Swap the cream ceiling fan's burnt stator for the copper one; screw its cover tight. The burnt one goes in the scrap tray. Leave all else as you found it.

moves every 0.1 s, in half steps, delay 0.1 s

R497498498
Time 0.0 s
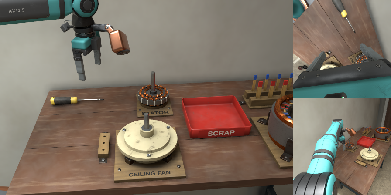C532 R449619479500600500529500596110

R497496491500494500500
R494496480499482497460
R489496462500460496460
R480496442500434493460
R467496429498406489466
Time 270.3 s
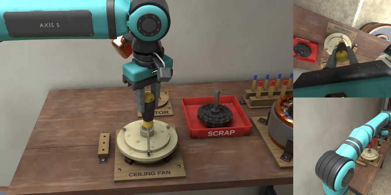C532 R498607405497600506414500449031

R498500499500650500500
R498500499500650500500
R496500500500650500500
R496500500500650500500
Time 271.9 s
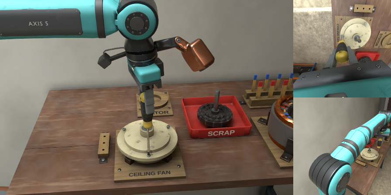C532 R498607405507600502468500595031

R497504501500542500500
R498504499500550500500
R498504499500552500500
R498504499500552500500
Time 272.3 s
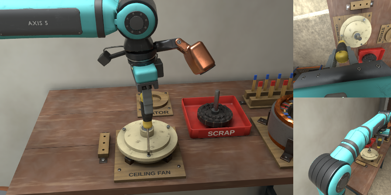C532 R498607405507600501485500599031

R498504499500554500500
R498498499500498500500
R498498499500484500500
hold
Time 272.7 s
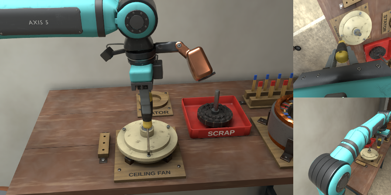C532 R498607405507600499507500600031

hold
hold
R497488501
R500476500500496500500
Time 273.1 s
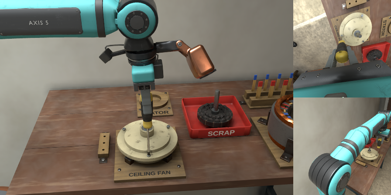C532 R498607405507600500497500600031

R509466501500476500500
R523464505500452500500
R543470514500432500500
R564478527500422500500
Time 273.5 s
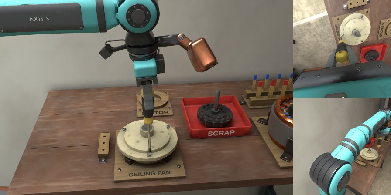C532 R499604405507600500487501599031

R575484546500420500500
R578492567502420501500
R566498590502420501500
R547502604503420499500
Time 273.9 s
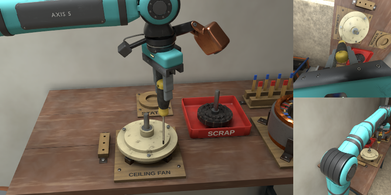C532 R510601411506600503447501585031

R522506609501420498500
R501510603501420498500
R485512586501420498500
R478512564502420501500
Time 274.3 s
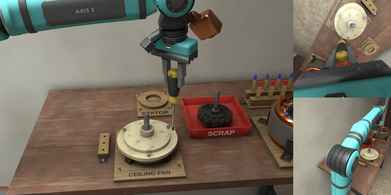C532 R516602428504600505416501554031

R482510539502420501500
R488508518502420501500
R494506506502420501500
R496506500500420500500
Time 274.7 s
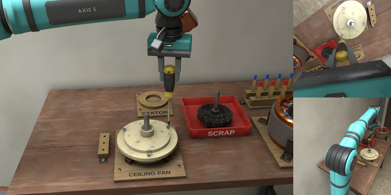C532 R514605436501600506401500513031

R496504500500420500500
R496502500500420500500
R497498501500420500500
R498498499500420500500
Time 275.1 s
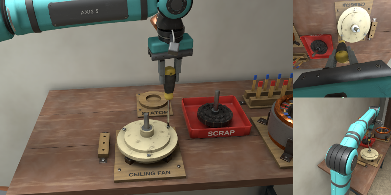C532 R513606437499600506405501470031

R498496499500420500500
R497498498499420502500
R497500498499420502500
R497504498499432502500
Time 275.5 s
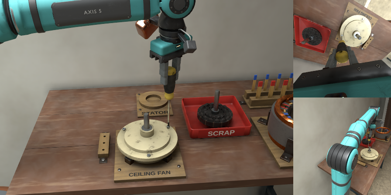C532 R514606437496600505426501432031

R497504498500490500500
R497504498502558501500
R497502498502614501500
R498502499502640501500
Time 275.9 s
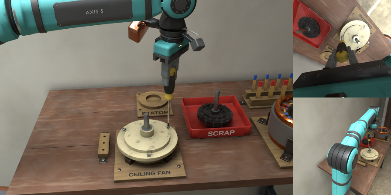C532 R513606437495600504439500421031

R498502499500650500500
R497502501499652502500
R498502499500652500500
R497502498500652500500
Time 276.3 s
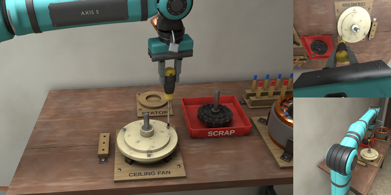C532 R514606437500600506401500486031

R497502498500652500500
R497502498500652500500
R497502501500652500500
R498502499500654500500
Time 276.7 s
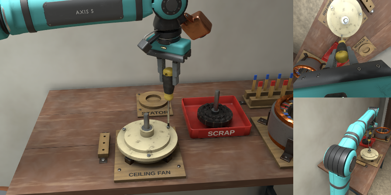C532 R514606436505600505422501562031

R497502501500654500500
R497502498500654500500
R496502500500652500500
R496502500500652500500
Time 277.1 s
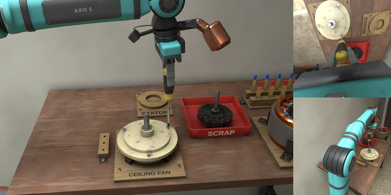C532 R514606436507600500492501600031

R497502501500652500500
R498502499500652500500
R498502499502652501500
R498502499500652500500
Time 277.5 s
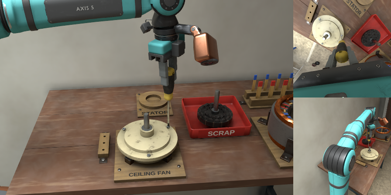C532 R513606436505600495567501574031

R498502499500652500500
R497502501500654500500
R498502499500654500500
R497502498500650500500
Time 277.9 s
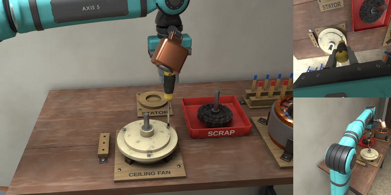C532 R513607436500600493600500502031

R497498498500616500500
R497494498500568500500
R497492498500496500500
R497492498500430500500
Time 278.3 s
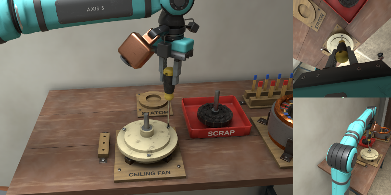C532 R514607436496600494580500440031

R497494498500382500500
R497496498500360500500
R498496499500354500500
R498496499501352498500
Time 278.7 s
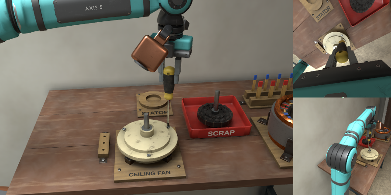C532 R513606436498600493598501483031

R498496499501350498500
R498496499501350498500
R498496499501350498500
R497496501500350500500
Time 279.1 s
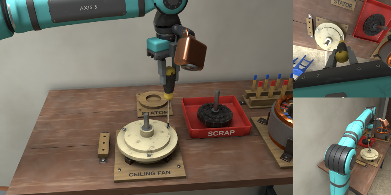C532 R514606436503600494580501559031

R496496500500350500500
R497496498501350498500
R497496498503350499500
R497496498503350499500
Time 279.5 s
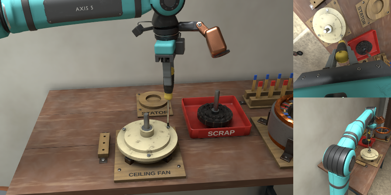C532 R514606437506600498512501599031

R498498499502350501500
R497498501502350501500
R498498499500350500500
R497496498502350501500
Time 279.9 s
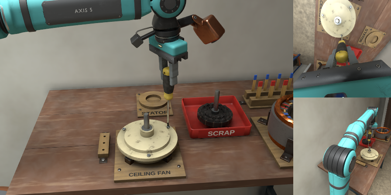C532 R514606437505600504436500577031

R497496498502350501500
R497496498502350501500
R496496500502350501500
R497496501502350501500
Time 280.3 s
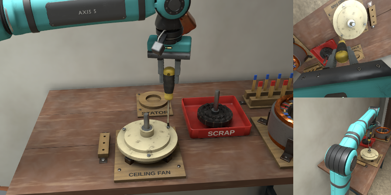C532 R514606436501600506400500506031

R498500499500350500500
R498504499500350500500
R497506498500378500500
R497504498500422500500
